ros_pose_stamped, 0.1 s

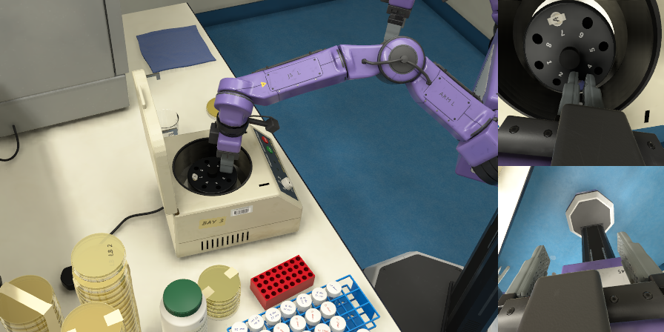R 356 45 390, 0 0 -100, 0 -100 0, 94. L 625 371 156, 7 -1 -100, 27 -96 3, 9. Camera 279 1235 1150, 22 -65 -73, -93 -37 4
right_pose: {position: {x: 0.3558, y: 0.0452, z: 0.3895}, orientation: {x: -1.000, y: 0.000, z: 0.000, w: 0.000}}
right_gripper: {position: 0.0940}
left_pose: {position: {x: 0.6253, y: 0.3713, z: 0.1558}, orientation: {x: 0.990, y: 0.138, z: 0.037, w: 0.008}}
left_gripper: {position: 0.0094}

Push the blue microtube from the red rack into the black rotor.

right_pose: {position: {x: 0.3558, y: 0.0453, z: 0.3895}, orientation: {x: -1.000, y: 0.000, z: 0.000, w: 0.000}}
left_pose: {position: {x: 0.6246, y: 0.3708, z: 0.1517}, orientation: {x: 0.990, y: 0.138, z: 0.037, w: 0.008}}
left_gripper: {position: 0.0082}
